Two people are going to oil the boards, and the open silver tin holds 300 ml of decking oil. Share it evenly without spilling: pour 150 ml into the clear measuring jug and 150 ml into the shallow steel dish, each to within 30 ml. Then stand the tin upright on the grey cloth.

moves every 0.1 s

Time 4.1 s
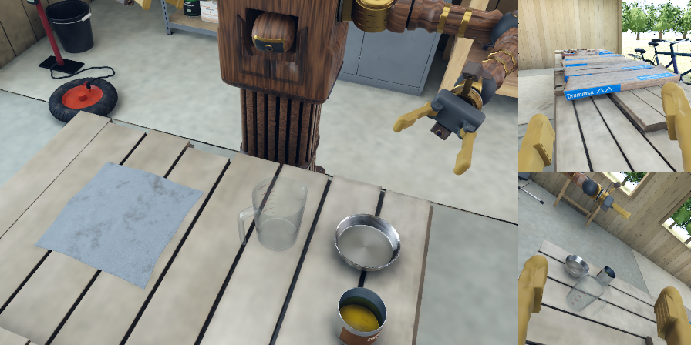C547 R448608479583516446455461420100e382622581 L564617375438494422425476561100e645625482

L482539452512480502500e462527439
L482545458514480499500e460526444
L483550466514481497500e459524450
L484552472515482495500
L485555479515483493500
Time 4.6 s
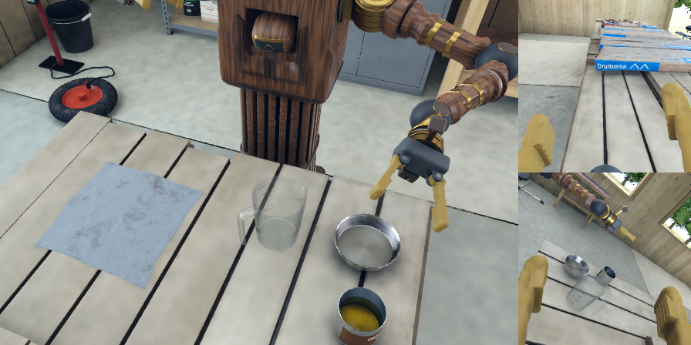C547 R447608479583516446455461420100e382622581 L556638355464514408410468530100e632634464

L486556485516484491500
L486556492516485489500
L486555497516486489500
L487554503516487488500
L488552507516488487500
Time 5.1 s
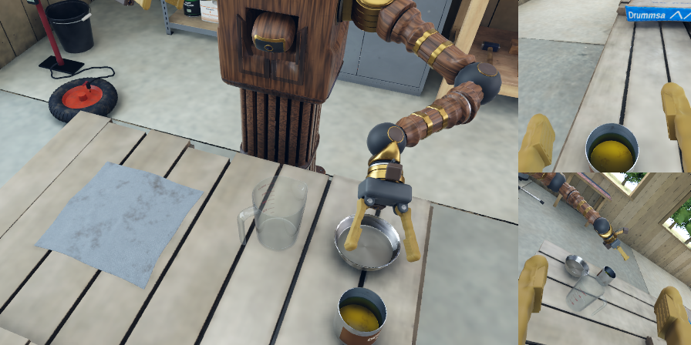C547 R448608479583516446455461420100e382622581 L549662352488539409402479504100e619639452

L489548511516490487500e459514477
L490544512515491488500e459514479
L492537513513493489500e463514483
L494530512510494491500e468510486
L496520510507496493500e473508489
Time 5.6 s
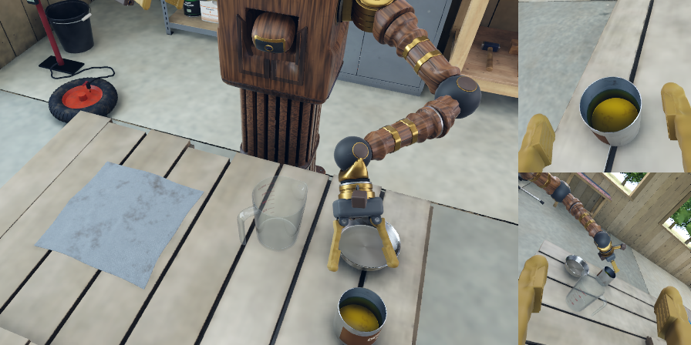C547 R447608479583516446455461420100e382622581 L546679356506556417401497490100e607643446

L498513507505497496500
L499506504
L500503503502499499500
hold
hold
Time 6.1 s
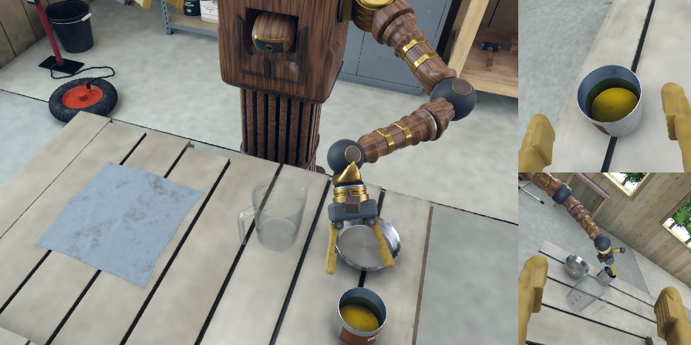C547 R448608479583516446455461420100e382622581 L545682357510559420401500488100e604644445

hold
L501499501
hold
L501501501
L501505501
L501513500
L500523498
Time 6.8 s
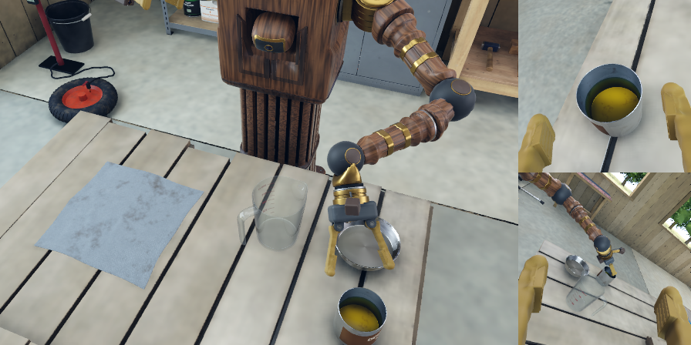C547 R448608479583516446455461420100e382622581 L545684357510559420401500488100e604644445

L501531495
L501536493
L502537491
L502533489
L503527487
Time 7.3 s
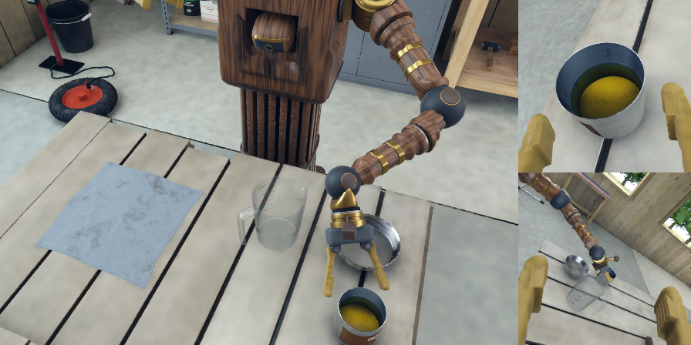C547 R448608479583516446455461420100e382622581 L545699353510559420401500488100e600650445

L503520485
L503516486
L502512487
L503509490
L502506494
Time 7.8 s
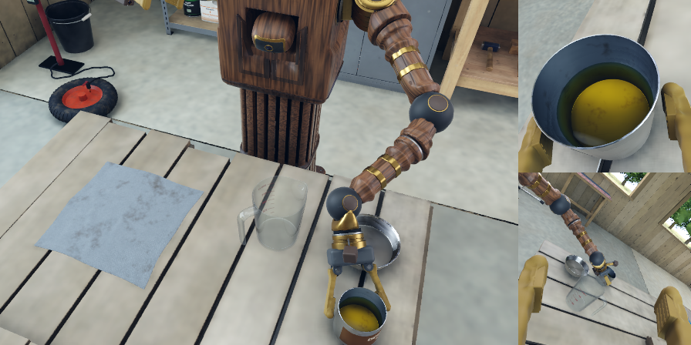C547 R448608479583516446455461420100e382622581 L546706346510559420401500488100e594652444

L502504497
hold
hold
hold
L500498503500500500470
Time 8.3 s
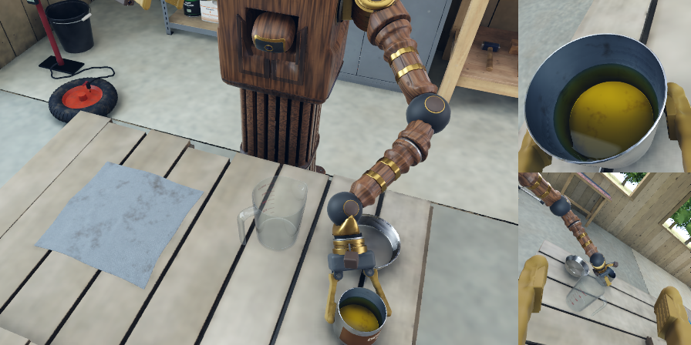C547 R448608479583516446455461420100e382622581 L546707345510559420401500488100e593653444

hold
hold
hold
L501499502
hold
hold
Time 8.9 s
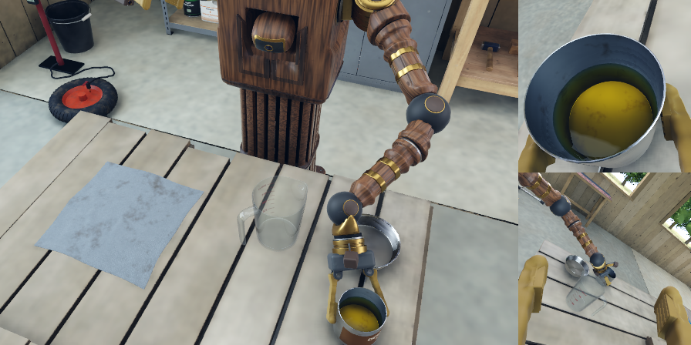C547 R447608479583516446455461420100e382622581 L546707345510559420401500488092e593653444

hold
hold
L501498503
hold
hold
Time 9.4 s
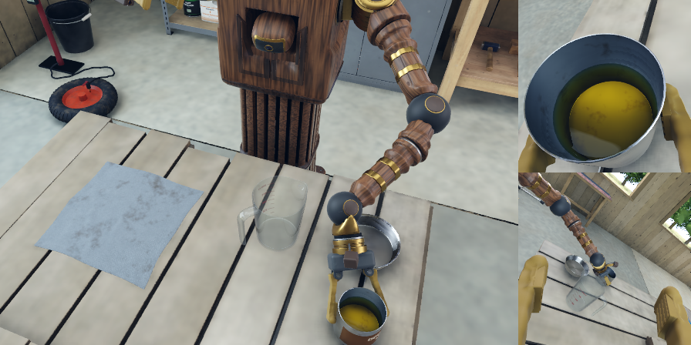C547 R448608479583516446455461420100e382622581 L546707345510559420401500488091e593653444

L501498503
hold
hold
L501495503
L501492503
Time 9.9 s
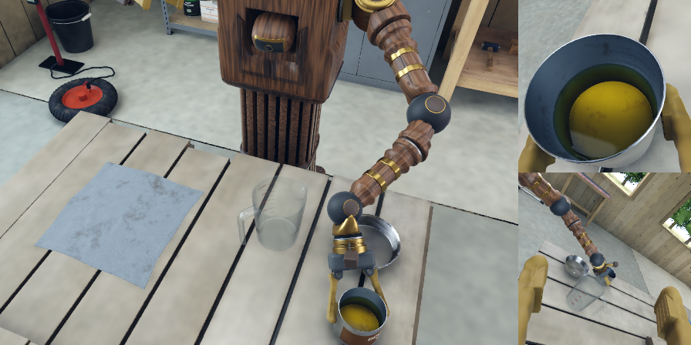C547 R448608479583516446455461420100e382622581 L546707345510559420401500488091e594653444

L500485504499501500500
L498479507499502499500
L496471512499504497500
L493464518499506495500e503493499
L490457526498509493500e508489499
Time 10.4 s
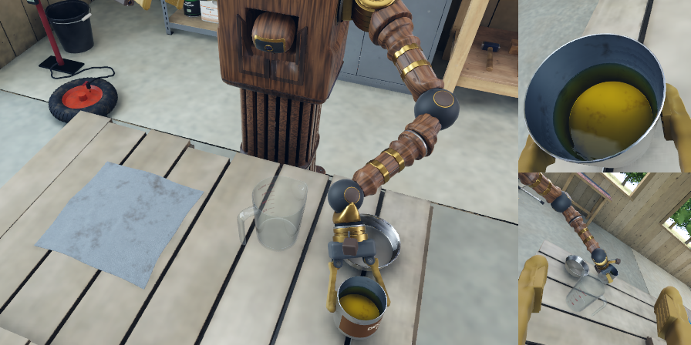C547 R448608479583516446455461419100e382622581 L545699348508558419400503492091e598649444

L487453533498512491500e511486500
L484450539498514489500e512482500
L482449544498516488500
L480449547497517487500
L480450548497518486500
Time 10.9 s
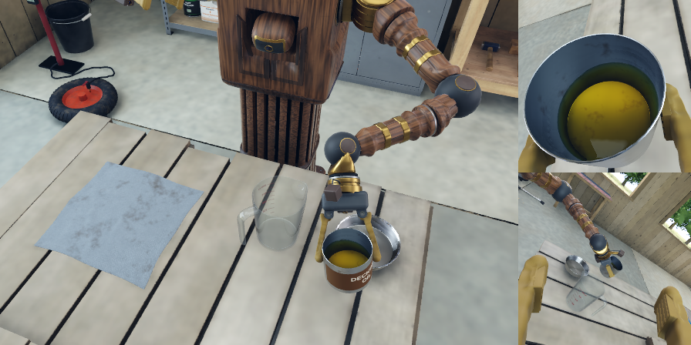C547 R448608479583516446455461419100e382622581 L539679364500555416402518512091e608641446

L479455549497518486500
L479461550498518486500
L479470550498517487500
L480478548498516488500
L482489543498514490500
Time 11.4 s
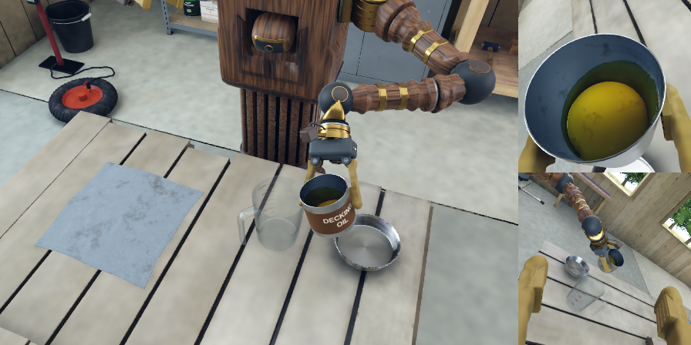C547 R448608479583516446455461419100e382622581 L530664384489553416414537534091e612633447

L485496536498511491500
L488501527499508494500e490506495
L492502520499506496500
L495502512
hold
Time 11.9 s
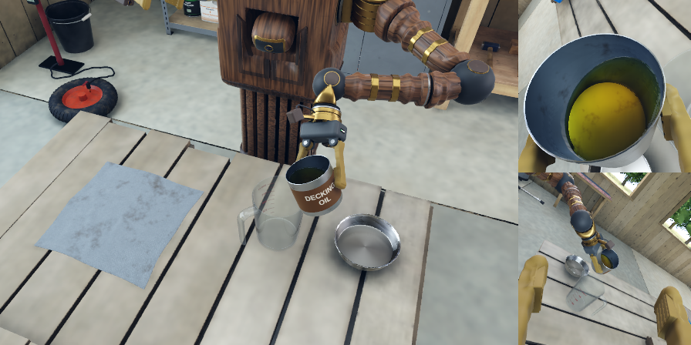C547 R447608479583516446455461420100e382622581 L526664395483552416422545544091e611633447

L500499503
hold
hold
hold
hold
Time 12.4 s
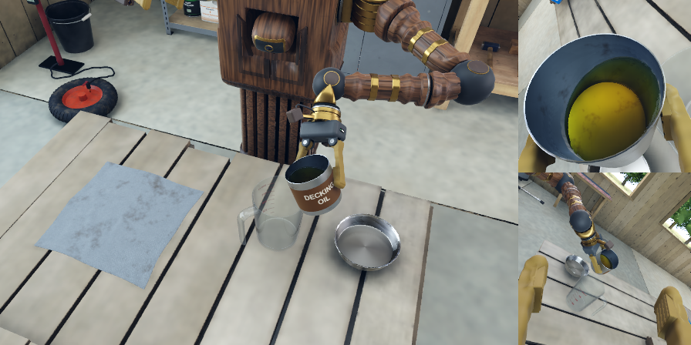C547 R448608479583516446455461420100e382622581 L525664395483552417422545544091e611634447

hold
hold
hold
hold
hold
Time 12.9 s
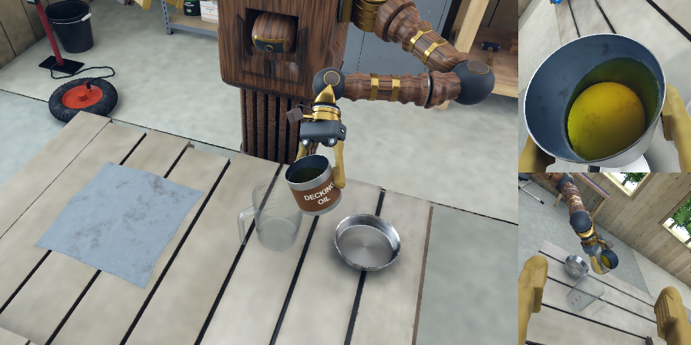C547 R448608479583516446455461420100e382622581 L525664395483552417422545544091e611634447

L500498502499500499500
L500498502498500497500
L500498502497500495500
L500497501497500494500
L500497501496500492500
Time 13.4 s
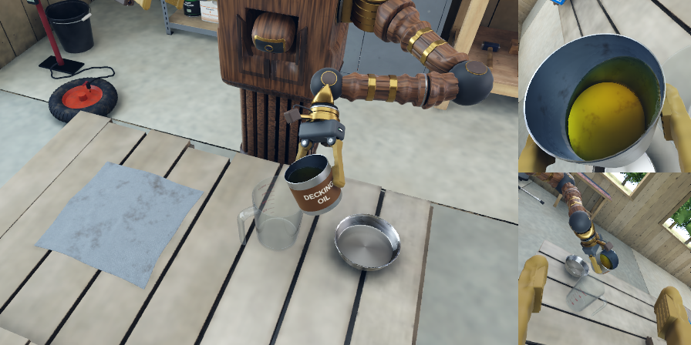C547 R448608479583516446455461420100e382622581 L525664395486551415424550543091e610633446

L500497501495500491500
L499497501494500491500
L499497501495500491500
L500498501495500492500
L501499502496500493500
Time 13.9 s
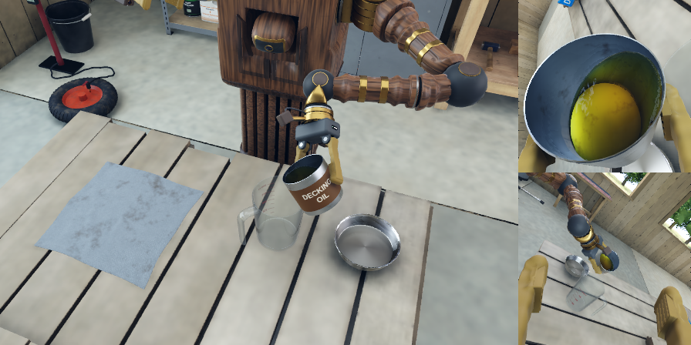C547 R447608479583516446455461420100e382622581 L525663395492546412432562539091e606633444

L501500502496500494500
L500499502497500494500
L500499502497500494500
L501499502497500494500
L501499502497500495500
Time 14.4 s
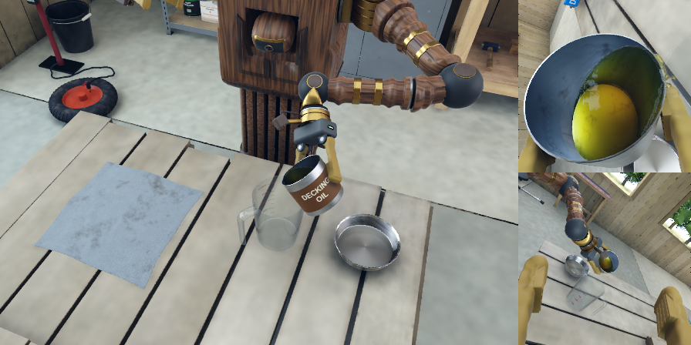C547 R447608479583516446455461420100e382622581 L525663395496542410438570536091e603633443

L501499502497500495500
L500499502497500495500
L500499502496500494500
L500498502496500494500
L500498502496500494500
